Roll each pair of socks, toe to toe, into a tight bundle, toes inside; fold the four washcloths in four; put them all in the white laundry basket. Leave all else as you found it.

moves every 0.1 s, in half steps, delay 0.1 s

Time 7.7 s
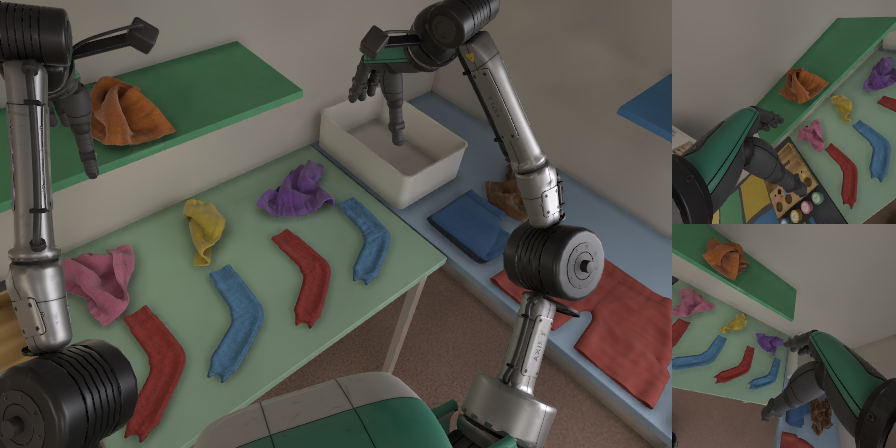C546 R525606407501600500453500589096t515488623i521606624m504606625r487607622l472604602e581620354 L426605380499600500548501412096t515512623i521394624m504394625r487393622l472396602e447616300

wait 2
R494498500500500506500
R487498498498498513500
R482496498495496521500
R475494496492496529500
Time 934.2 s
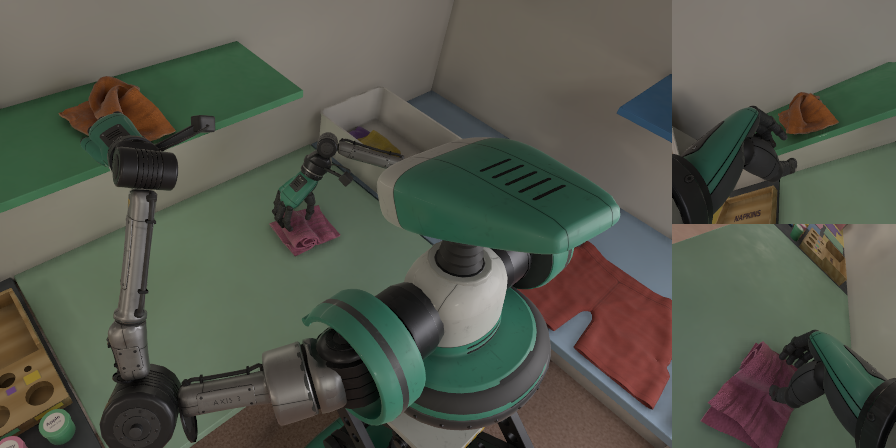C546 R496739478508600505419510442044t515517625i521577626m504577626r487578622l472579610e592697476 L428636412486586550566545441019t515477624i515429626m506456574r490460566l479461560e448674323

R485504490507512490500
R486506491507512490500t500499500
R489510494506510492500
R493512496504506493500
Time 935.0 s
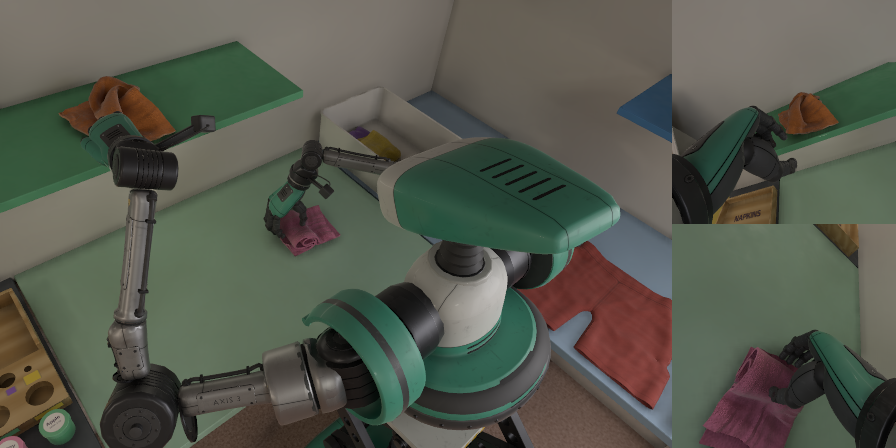C546 R492743476521597511415524454046t515516625i521577626m504577626r487578621l472580610e584695475 L428636412486586550566545441019t515477624i515429626m506456574r490460566l479461560e448674323

hold
R500502500
R500500500
hold
Rt500502500i500499500m500499500r500497500l501499500
R501498501501500499500t500506499i500497499m500498499r500493500l501494500
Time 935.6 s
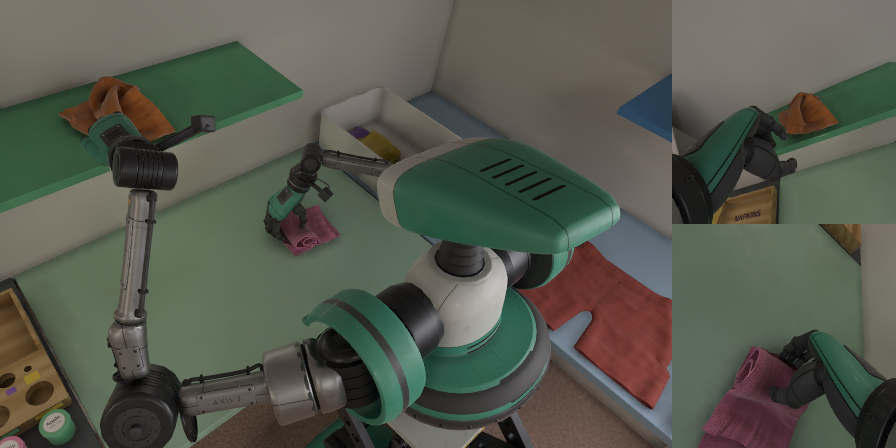C546 R492745476521597512415524454046t515516625i521577626m504577626r487578621l472580610e584696474 L428636412486586550566545441019t515477624i515429626m506456574r490460566l479461560e448674323

R504498502t501511498i500494499m500497499
R504500502502500496500t501517497i500491499m500495499l500495499
R504500502t501520496i499490499m500494499r500498500l500497500
Rt501516496i499491498m500493499r500497500l500497500
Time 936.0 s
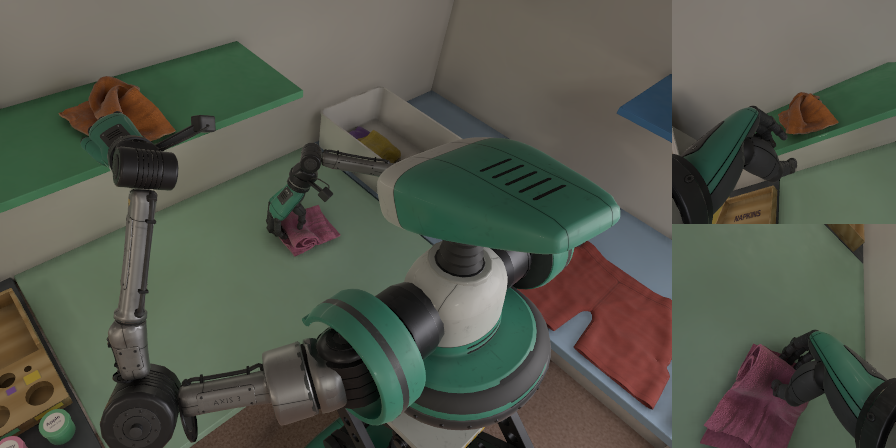C546 R493745476523596513415526454027t516529622i521570624m504573625r487571621l473573609e584696474 L428636412486586550566545441019t515477624i515429626m506456574r490460566l479461560e448674323

R504500502503500497500t501509498i500493499m500494499r500495500l500495500
R504500502502500496500t500500501i500497500m500496500r500494500l500494500
R504498502502500496500t499497502i500499501r500495500l500495500
R504500502502500496500t499496502m500498501r500496500l500496500
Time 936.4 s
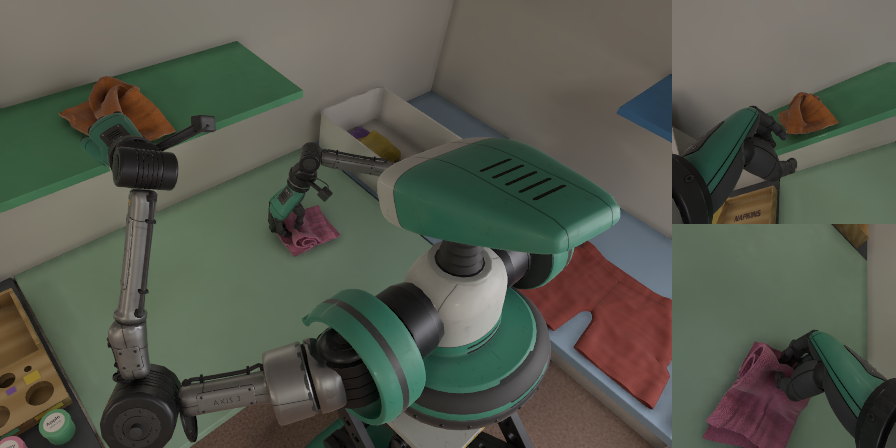C546 R494745477525596513416528454011t516538621i521563624m504567624r487566621l473567609e583695474 L428636412486586550566545441019t515477624i515429626m506456574r490460566l479461560e448674323

R504500502502500496500t499496502r500497500l500497500
R504500502503500494500t500496501r500497500l500497500
Rt500497501m500499500r500497500l500497500
Rt500497501i500500501
